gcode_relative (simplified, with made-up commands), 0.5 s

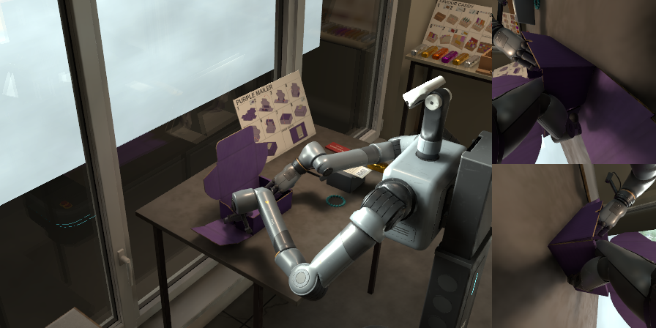R 587 -16 23, 55 -6 -83, 9 100 -2, 8, tips 17 42 123, 25 67 124, 6 67 124, -14 66 121. L 624 212 22, 70 13 -71, 7 97 24, 5, tips 17 -31 108, 25 -61 109, 6 -44 75, -13 -41 67. Camera -401 1478 1263, 51 -68 -53, -80 -60 0

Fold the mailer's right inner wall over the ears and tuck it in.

T1 G91 G1 X0.0 Y-0.5 Z-0.5 A0.0 B0.0 C0.0 S6.4
T2 G91 G1 X3.0 Y-0.6 Z0.1 A0.1 B0.5 C0.6 S0.7
T2 M100 (index) -1.5 9.2 -0.9
